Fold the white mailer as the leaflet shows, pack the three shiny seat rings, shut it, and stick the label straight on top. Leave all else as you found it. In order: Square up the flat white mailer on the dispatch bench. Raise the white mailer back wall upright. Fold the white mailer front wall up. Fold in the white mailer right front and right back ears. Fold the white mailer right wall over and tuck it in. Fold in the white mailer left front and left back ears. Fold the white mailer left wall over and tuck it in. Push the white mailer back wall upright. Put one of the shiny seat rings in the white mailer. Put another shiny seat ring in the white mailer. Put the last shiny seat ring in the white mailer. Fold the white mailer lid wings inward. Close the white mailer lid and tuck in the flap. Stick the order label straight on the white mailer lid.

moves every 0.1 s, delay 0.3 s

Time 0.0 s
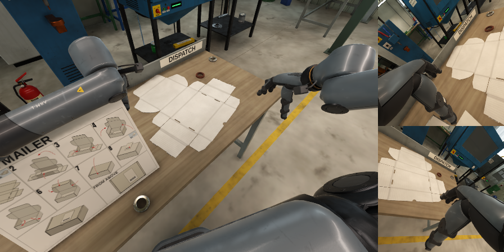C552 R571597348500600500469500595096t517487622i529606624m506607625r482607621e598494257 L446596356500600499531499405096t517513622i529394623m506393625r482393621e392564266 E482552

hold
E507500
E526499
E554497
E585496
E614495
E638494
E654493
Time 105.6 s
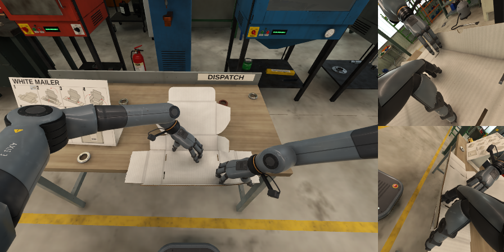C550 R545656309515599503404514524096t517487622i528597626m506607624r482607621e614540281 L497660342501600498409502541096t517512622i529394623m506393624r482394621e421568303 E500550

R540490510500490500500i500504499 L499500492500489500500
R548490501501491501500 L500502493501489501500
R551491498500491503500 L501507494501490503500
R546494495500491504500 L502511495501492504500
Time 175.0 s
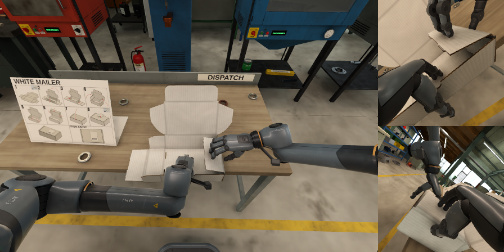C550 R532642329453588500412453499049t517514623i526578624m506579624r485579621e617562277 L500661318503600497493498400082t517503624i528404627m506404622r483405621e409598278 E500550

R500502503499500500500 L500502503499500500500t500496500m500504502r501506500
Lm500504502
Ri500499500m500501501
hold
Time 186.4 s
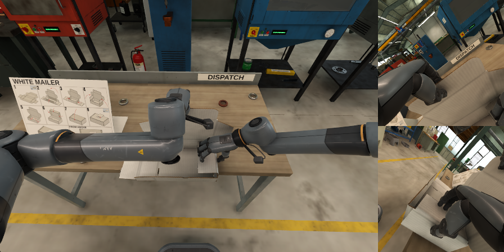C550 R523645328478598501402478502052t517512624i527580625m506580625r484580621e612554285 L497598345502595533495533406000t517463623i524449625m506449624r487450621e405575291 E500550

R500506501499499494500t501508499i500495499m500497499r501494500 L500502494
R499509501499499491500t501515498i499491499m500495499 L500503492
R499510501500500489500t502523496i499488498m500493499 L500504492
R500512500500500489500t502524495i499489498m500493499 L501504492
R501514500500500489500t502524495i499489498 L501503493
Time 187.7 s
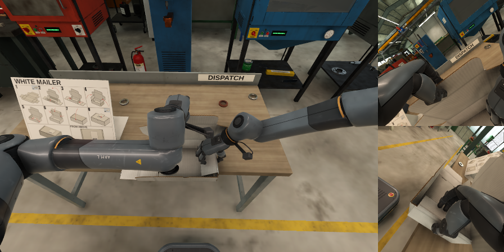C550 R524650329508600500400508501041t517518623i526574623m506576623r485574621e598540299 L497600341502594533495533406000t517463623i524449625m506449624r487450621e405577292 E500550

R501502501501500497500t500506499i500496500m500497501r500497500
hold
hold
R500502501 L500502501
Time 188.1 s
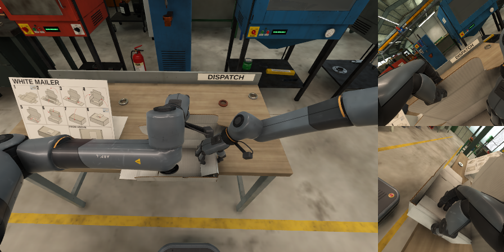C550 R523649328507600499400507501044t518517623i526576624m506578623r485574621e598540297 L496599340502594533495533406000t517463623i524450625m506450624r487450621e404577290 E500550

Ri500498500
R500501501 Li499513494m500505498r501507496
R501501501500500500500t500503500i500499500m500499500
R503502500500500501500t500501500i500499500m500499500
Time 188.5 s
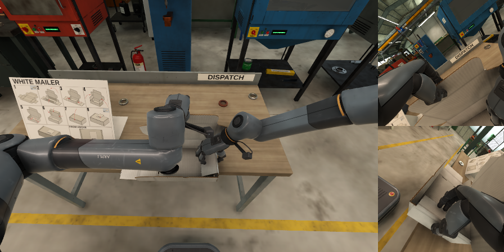C550 R524649328508600500400508501043t517517623i526574624m506577624r485571621e597540298 L496599340502594533495533406000t517463623i524450625m506449624r487450621e404577290 E500550

R505503500501500502500t500499500i500501500m500501500r500501500
R508503500501500502500t500498500i500502500m500502500r500502500
R511504500500500502500t500499500i500500499m500500499r500501500
R512505500500500503500t500498500i500499500m500500499
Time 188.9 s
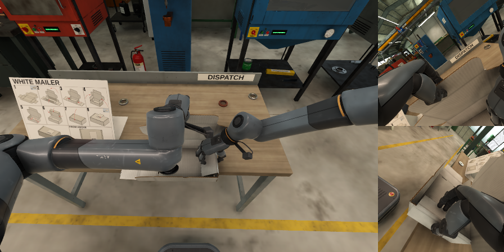C550 R524650328507600500400507501043t517517623i526575624m506578625r485572621e599541297 L496599340502594533495533406000t517463623i524449625m506449624r487450621e405577290 E500550

R513506500500500504500t500495500i500504500m500503500r500505500 L500502501
R513506500499500504500i500505500m500503500r499508500
R512506500499501503500i500504500m500502500r499509499
R509506500
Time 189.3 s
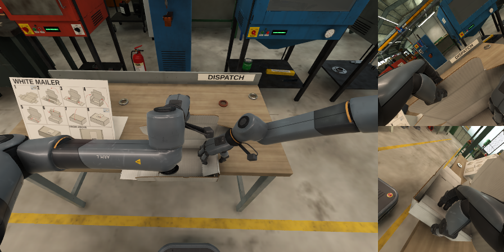C550 R527650328503600501400503501048t517515623i526579624m506581624r485576621e603543294 L497599340503595533494533406000t517463623i524449625m506449624r487451621e405577290 E500550

hold
Ri500496501m500494501
Ri499495501m500493501r500498500
Ri499493501m500492501r500497501
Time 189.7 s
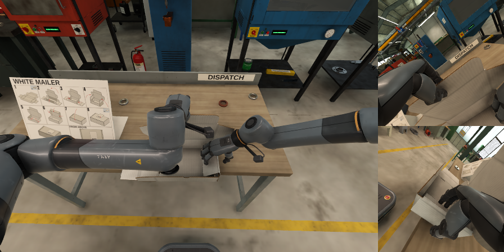C550 R529651328497600501400497501061t517511623i527588624m506589624r484585621e607547290 L497599340503594533494533406000t517463623i524449625m506450624r487451621e405577290 E500550

Rm500491500
R504503500500501499500t500496500i500497500m500495499r500502500
R504498498500502500500r500503500
R505494496500506501500t500493500i500501500m500499499r499507500
R505493492500511502500i500502500m500501500
R503494488500515504500t500496500i500503500m500502500
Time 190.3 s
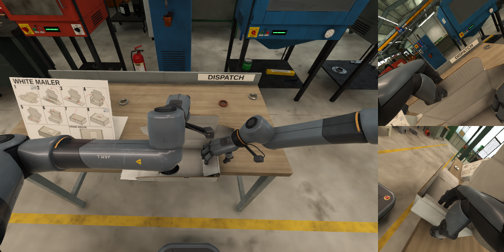C550 R529650328496600501400496501061t517510623i527587625m506588625r484584621e608547290 L497599340503594533494533406000t517463623i524449625m506450624r487451621e405577290 E500550

R501497486501518505500t500495500i501506500m500505500r500505500
R500499486502519505500t500497500i500504500m500503500r500503500
R498500486502518504500t500494500i501507500m500507500r500505500
R496501486502518504500t500497500i500503500m500504500r500502500 L498502501
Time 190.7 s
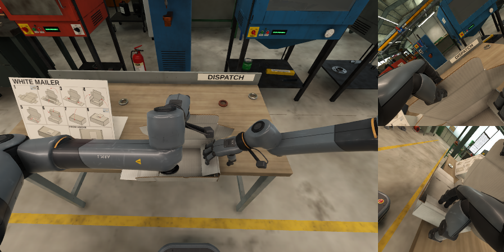C550 R530648324492600502402491519070t517503623i527589625m506590625r483591621e615547281 L497599340502595533495533406000t517463623i524449625m506450624r487451621e405577290 E500550

R494501488501519503500t500496500i500504500m500506500r500504500
R493502490501519502500m500504500
R491502492502518502500t500498500m500501500
R490502494502518502500t500500501m500498500r500499500
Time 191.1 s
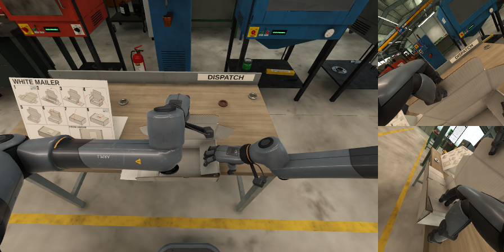C550 R529647319487599507410485541082t517498623i528596625m506597625r483596621e620552273 L497599340502595533494533406000t517463623i524449625m506450624r487451621e404577290 E500550

R489502497502519502500t500501500i500499500r500498500 L499502500
R489501499502518502500t500504500i500496500m500496500r500495500
R490501500501516501500t500506501i500498500m500499500
R491500502500513500500t500514501i500494501m500496500r501494500
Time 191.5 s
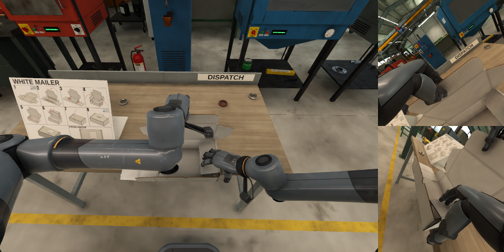C550 R526648316487598513426482564086t517495623i528598625m506599625r483599621e622560267 L496599341502595533495533406000t517463623i524449625m506450624r487451621e404577290 E500550

R494501503500508500500t501524500i499488501m500493500r501494500
R496501503500504500500m500493500e495504506
R498500503500502500500t501523498i499488500m500493500
R498499504t500513499i500494500m500497500
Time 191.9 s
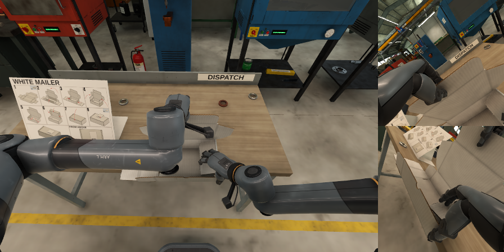C550 R522648316489598517443479580077t517502624i528594625m506596625r483596621e619568268 L497599340502595533495533406000t517463623i524449625m506450624r487451621e404577290 E500550

Rt500513497i499489498m500488499r501494500
R499500503t500508497i499489498m500486499r501489500
Rt500504498i499492498m500487499r501484500
Rt500500499i500498499m500493500r502482500
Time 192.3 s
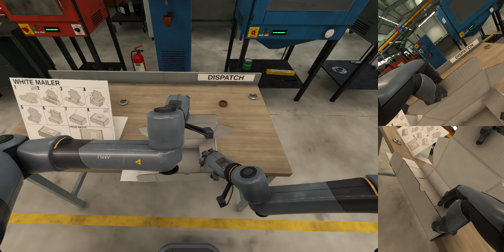C550 R521649317490598518447479582043t518524624i527580626m506588625r483592621e618570270 L496600340502595533495533406000t517463623i524449625m506450624r487451620e404577290 E500550

Rt499499500i500501500r501485500
Rt499498501
Rt499498501i500501501
Rr500496500
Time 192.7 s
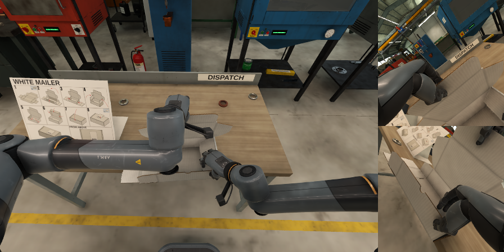C550 R520648318490598518446479582029t518527622i526570624m506574624r485578621e618570270 L496600340502595533495533406000t517463623i524449625m506450624r487452620e404577290 E500550

Rr500496500
Rm500499501
hold
Rr500497499
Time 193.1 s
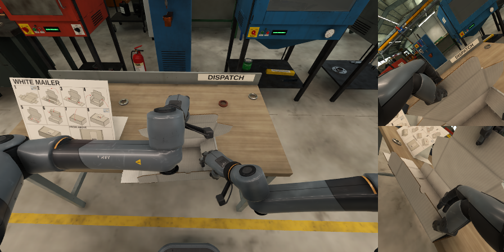C550 R520648318490598518446479582032t517524623i526572625m506573624r485571621e618570270 L496600340502595533495533406000t517463623i524449625m506450624r487452620e405577290 E500550

R500501500498500499500m500499500r500496499
R500501501495500497500i500499500
R499502501493501496500
R499503501492501495500
R500504501492500495500
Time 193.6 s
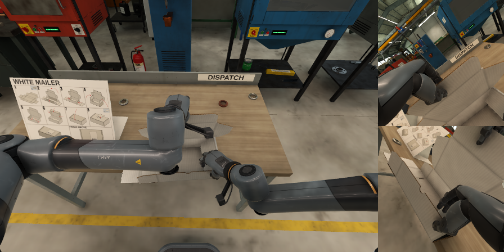C550 R520648318490598517446480582031t517524623i526572625m506572625r485569621e618569271 L496600340502595533495533406000t517463623i524449625m506450624r487452620e405577290 E500550

R501505501491500495500
R501506501491501495500
R502507501491501495500
R503507501491501495500
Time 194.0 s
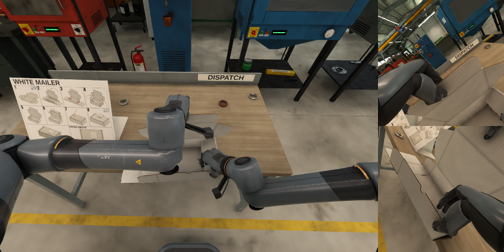C550 R520648318497600508445492583031t517523623i526571625m506571625r486568621e616567276 L496600340502595533495533406000t517463623i524449625m506450624r487452620e405577290 E500550

R504508501491501496500
R504508500493502497500 Lt504474488m500504498r500504498
R505508499495502498500
hold
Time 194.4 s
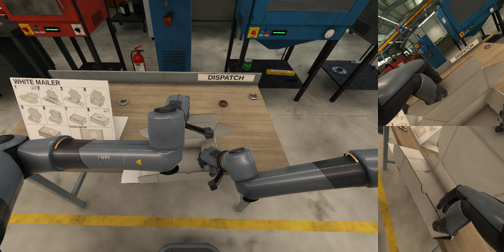C550 R519649319505600497445505583032t517523624i526571625m506571625r486567620e612563282 L497600341502595533495533406000t517463623i524449625m506450624r487452620e405577290 E500550

hold
R503505499503501503500e504504494
R502502499508499507500
R502500498510497510500
